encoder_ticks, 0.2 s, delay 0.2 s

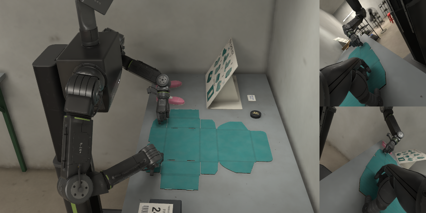R joints -9 40 -34 122 60 -60 -55, 257 -81 2, 0 12 -99, 0 99 12, 31, tips 13 9 91, 13 68 91, 5 37 62, -8 34 55, -18 33 50. L joints -28 54 -5 113 91 -62 -86, 258 255 1, 0 -12 -99, 0 99 -12, 30, tips 13 -10 91, 13 -68 91, 5 -37 62, -8 -34 55, -17 -33 50. Torso joints 833. Base. Camera 435 -1170 990, -10 84 -53, 99 10 -5
1940,2498,1664,3434,2734,1361,1421,31,13,9,91,13,68,91,5,37,62,-8,34,55,-18,33,50,1728,2665,1990,3335,3079,1339,1072,30,13,-10,91,13,-68,91,5,-37,62,-8,-34,55,-17,-33,50,833,0,0,2048

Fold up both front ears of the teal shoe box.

1945,2500,1665,3459,2730,1348,1445,28,13,12,90,13,67,91,5,37,62,-8,34,55,-18,33,50,1719,2676,2002,3363,3084,1338,1095,29,13,-11,91,13,-68,91,5,-36,62,-8,-34,56,-17,-33,50,832,0,0,2048
